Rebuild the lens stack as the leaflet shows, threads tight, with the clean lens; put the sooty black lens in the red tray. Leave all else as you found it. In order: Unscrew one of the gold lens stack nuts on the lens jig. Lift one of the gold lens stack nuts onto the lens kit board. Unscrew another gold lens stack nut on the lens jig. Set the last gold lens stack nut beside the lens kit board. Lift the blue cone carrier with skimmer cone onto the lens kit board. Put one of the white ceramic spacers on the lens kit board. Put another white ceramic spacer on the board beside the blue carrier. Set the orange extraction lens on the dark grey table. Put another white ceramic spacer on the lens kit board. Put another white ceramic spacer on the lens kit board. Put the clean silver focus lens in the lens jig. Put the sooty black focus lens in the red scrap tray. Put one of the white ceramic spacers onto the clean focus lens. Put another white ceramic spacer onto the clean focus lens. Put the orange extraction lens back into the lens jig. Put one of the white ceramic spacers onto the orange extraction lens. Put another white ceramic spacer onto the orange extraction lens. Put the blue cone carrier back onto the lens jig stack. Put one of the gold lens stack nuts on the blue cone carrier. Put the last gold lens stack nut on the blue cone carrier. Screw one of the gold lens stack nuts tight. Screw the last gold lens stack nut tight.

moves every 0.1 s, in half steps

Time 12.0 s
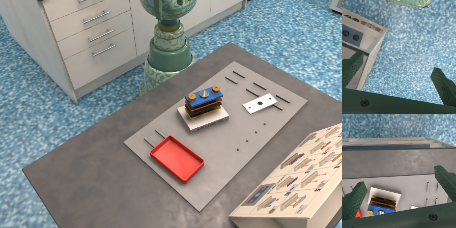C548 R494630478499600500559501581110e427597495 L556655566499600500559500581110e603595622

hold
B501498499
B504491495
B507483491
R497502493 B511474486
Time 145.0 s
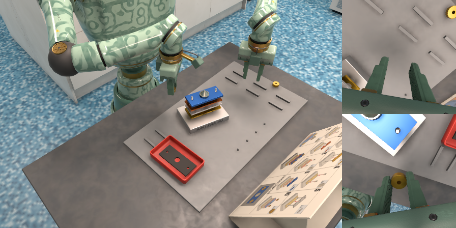C548 R496667420499600500482500402024e426621405 L565674441500600499595499470035e577611513

R534470485499462499500 L570528537500462500500
R537470485499460499500 L568530539500462500500
R537470485500460500500 L570532537500462500500
R537472485500462500500 L570534537500462500500
R537476485500462497500 L566532536500464500500
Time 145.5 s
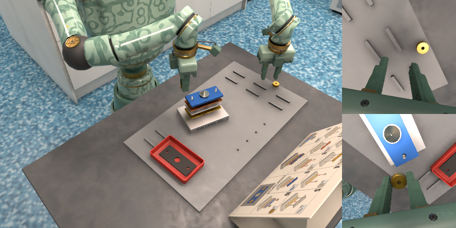C548 R505659415499600500519500402024e435619408 L584683451500600500600500506035e580615522

R531486488500468497500 L553528529500470500500
R521496490499476499500 L540522522501476499500
R511500494 L520512511
L504504504500496500500
R499498501500500500500
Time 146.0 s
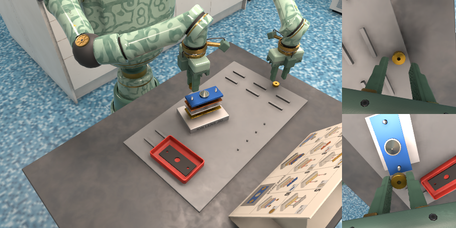C548 R511658413500600500536500407024e440619410 L593688455500600500597500523035e581617525

hold
L500498500
R500502500500498500500
R499510499500486500500
R497522500500474500500
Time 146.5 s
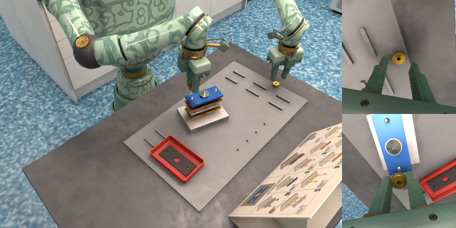C548 R511660413500600500543500410024e440620411 L593688455500600500597500523035e581617525

R499528501499468499500
R500530500499470499500
R500524500500480500500
R499520501
R499520501
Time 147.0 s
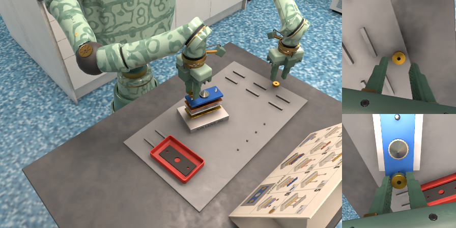C548 R511667413500600500559500419024e440627412 L593688455500600500597500523035e581617525

R499520501
R499514501
hold
hold
R500500500500550500500e499496499 L499526501
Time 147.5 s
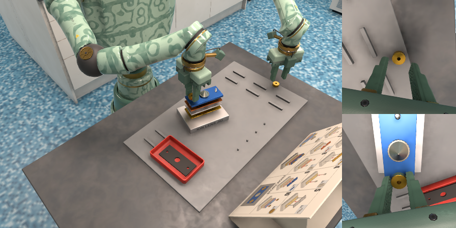C548 R510669413500600500555500416024e440630413 L593689455500600500597500523035e581617525

R500502500500600500500 L499550501
R500502500500618500500 L500542500
R500502500500618500500 L501518499
R500502500501618501500
R500502500501620501500 L500500500500500500485
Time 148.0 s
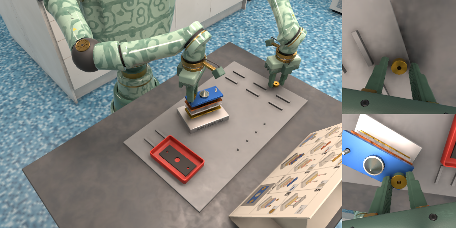C548 R510669413500600500460500408024e439623411 L593696455500600500597500523035e580621524

R500502500501620501500
R500502500500620500500
R500502500500620500500
R500502500501620501500 L500496500
R500502500501620501500 L500482500499500499495
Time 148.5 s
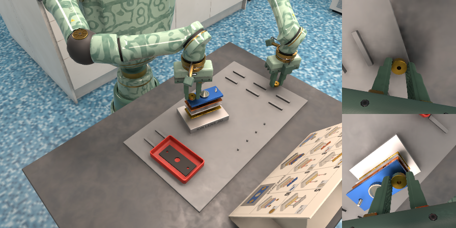C548 R510669413500600500400500508024e438615409 L593696455500600500597500523024e580621524

R500502500501620501500 L497468500499496499500
R500502500501618501500 L484454496500468500500e506466503
R500502500501620501500 L469444489500438500500
R500502500500620500500 L459442485500422500500
R500502500500618500500 L452444484500418503500
